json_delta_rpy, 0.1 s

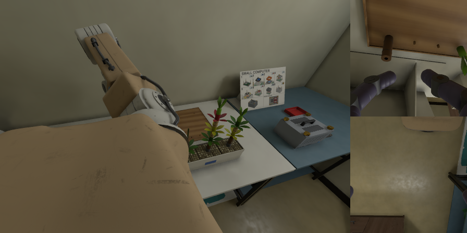R 366 -182 307, 0 0 -100, 0 100 0, 126, tips 0 -74 146, 0 74 147. L -104 586 126, 14 -48 -86, 96 28 0, 29, tips 0 23 146, 0 -23 146. Base. Head 77 40. Camera 37 85 616, 17 74 -65, 97 -23 0

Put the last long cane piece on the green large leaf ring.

{"left": {"position": {"x": -9.0, "y": -6.3, "z": -8.4}}}
